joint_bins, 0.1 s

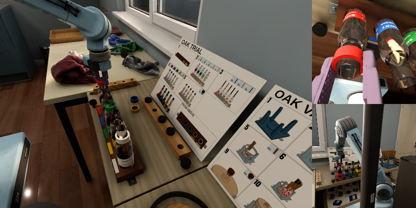R joints -54 31 -52 102 7 72 121, 519 137 162, 0 -1 -100, 51 -86 0, 35. Torso joints 405. Base. Camera 460 -444 477, 33 73 -60, 91 -41 1

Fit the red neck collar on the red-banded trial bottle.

128 129 128 129 129 127 128 1 128 128 128 128
